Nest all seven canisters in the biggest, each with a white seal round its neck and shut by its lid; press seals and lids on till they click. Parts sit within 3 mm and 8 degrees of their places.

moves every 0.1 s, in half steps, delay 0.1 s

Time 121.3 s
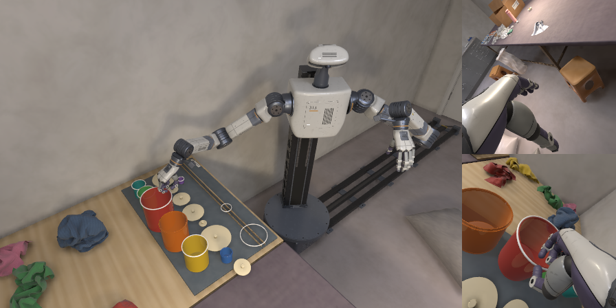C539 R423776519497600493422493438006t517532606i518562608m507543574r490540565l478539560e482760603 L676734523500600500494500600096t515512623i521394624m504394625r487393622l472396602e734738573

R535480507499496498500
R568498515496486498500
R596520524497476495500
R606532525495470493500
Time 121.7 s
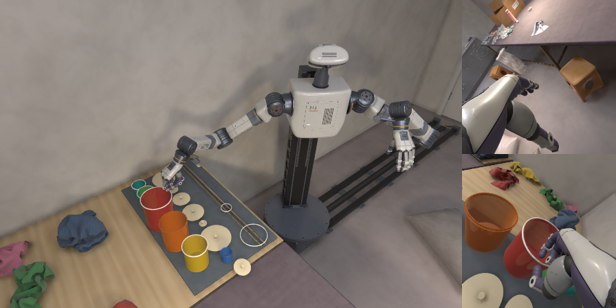C539 R433774520498600491426492433006t517532606i518562608m507543574r490540566l479539560e486766608 L676734523500600500494500600096t515512623i521394624m504394625r487393622l472396602e734738573

R606540525495470493500
R608548524497470495500e547544555
R607552522500474497500
R605554523503478498500
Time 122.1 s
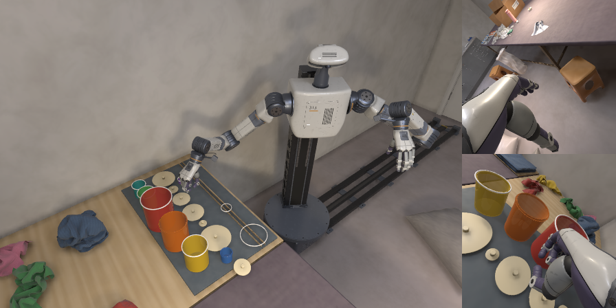C539 R454782525503599488441492420006t517532606i518562608m507543574r490540566l479539560e496775619 L676734523500600500494500600096t515512623i521394624m504394625r487393622l472396602e734738573

R604556521504484499500
R601558521507488503500
R597564519508496504500
R593570517511500505500
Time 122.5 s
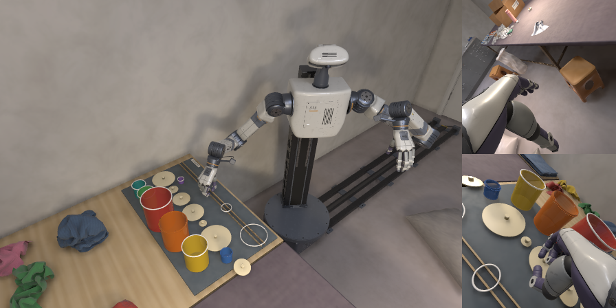C539 R475793529503600492449495414006t517532606i518562608m507543574r490540566l479539560e506781628 L676734523500600500494500600096t515512623i521394624m504394625r487393622l472396602e734738573

R582576515511504505500
R564580511510504503500
R542574507
R520558503
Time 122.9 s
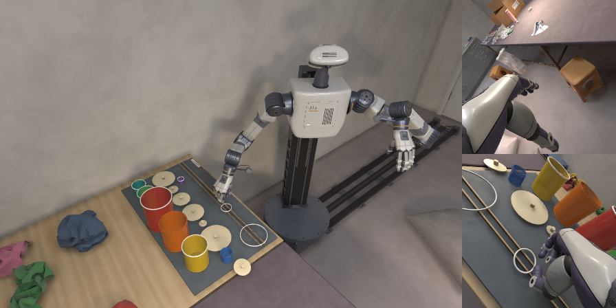C539 R491809532500600499447499415006t517532606i518562608m507543574r490540566l479539560e517786632 L676734523500600500494500600096t515512623i521394624m504394625r487393622l472396602e734738573

R504536502
R500518500
hold
hold
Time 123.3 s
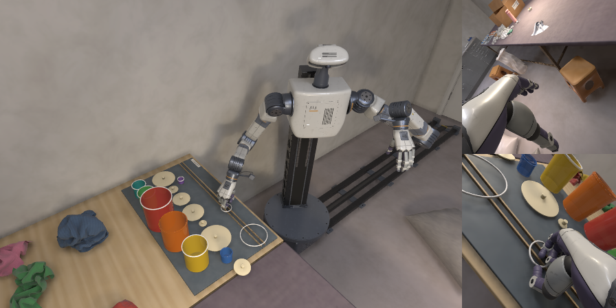C539 R492815533500600499447500415006t517532606i518562608m507543574r490540566l479539560e519787633 L676734523500600500494500600096t515512623i521394624m504394625r487393622l472396602e734738573

hold
R500502503501500502500t500505500i500495500
R501504504
R502504503i501495500
R501502502i501495500
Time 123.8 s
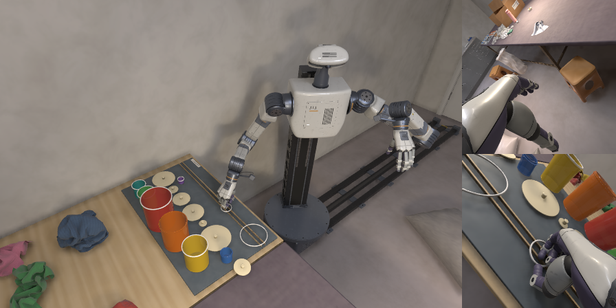C539 R492816533500600500447500415000t517536606i518558608m507543574r490540566l479539560e519787633 L676734523500600500494500600096t515512623i521394624m504394625r487393622l472396602e734738573

Ri501495500
Rt500496501i500495500
Rt500500499i500498499m500500499
Rt500503500i500498499m499500500
